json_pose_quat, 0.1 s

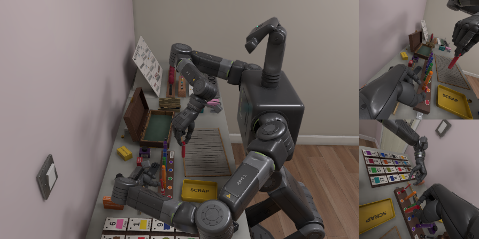R 304 40 231, 0 0 -100, 81 59 0, 2, tips 16 35 124, 16 59 125, 7 45 62, -10 43 56, -22 42 51. L 407 163 142, -64 -38 -67, -51 86 0, 12, tips 15 -27 124, 15 -66 126, 6 -43 72, -10 -40 65, -22 -40 58. Base. Camera 310 999 980, 1 -83 -56, -100 -2 2
{"right": {"position": [0.304, 0.040, 0.231], "rotation": [0.000, -0.452, -0.892, -0.001], "gripper": 0.002, "thumb": [0.016, 0.035, 0.124], "index": [0.016, 0.059, 0.125], "middle": [0.007, 0.045, 0.062], "ring": [-0.010, 0.043, 0.056], "little": [-0.022, 0.042, 0.051]}, "left": {"position": [0.407, 0.163, 0.142], "rotation": [0.393, 0.242, -0.881, 0.108], "gripper": 0.012, "thumb": [0.015, -0.027, 0.124], "index": [0.015, -0.066, 0.126], "middle": [0.006, -0.043, 0.072], "ring": [-0.010, -0.040, 0.065], "little": [-0.022, -0.040, 0.058]}, "base": [0.000, 0.000, 0.000]}

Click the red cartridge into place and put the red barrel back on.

{"right": {"position": [0.304, 0.040, 0.232], "gripper": 0.000, "thumb": [0.017, 0.047, 0.121], "index": [0.017, 0.049, 0.122], "ring": [-0.010, 0.044, 0.056]}, "left": {"rotation": [0.392, 0.242, -0.881, 0.107], "gripper": 0.013, "index": [0.015, -0.067, 0.126], "middle": [0.006, -0.044, 0.074], "ring": [-0.010, -0.040, 0.066], "little": [-0.021, -0.040, 0.059]}}
